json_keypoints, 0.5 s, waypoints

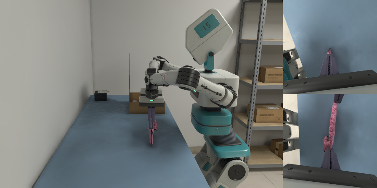R 392 -42 121, 0 0 -100, 100 -5 0, 2. L 401 147 122, 0 0 -100, 100 -6 0, 2. Base. Camera 487 1413 611, -2 -97 -24, -100 2 0
{"right": {"points": [391.8, -41.8, 241.4, 380.7, -40.9, 121.4, 403.1, -42.1, 121.4]}, "left": {"points": [401.6, 147.7, 241.7, 412.3, 146.5, 121.6, 390.0, 147.8, 121.7]}, "base": [0.0, 0.0, 0.000]}

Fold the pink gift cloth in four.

{"right": {"points": [434.9, -34.7, 222.7, 421.7, -33.7, 103.0, 443.1, -34.8, 102.5]}, "left": {"points": [443.7, 157.9, 223.3, 451.4, 157.1, 103.1, 430.9, 158.1, 103.6]}}
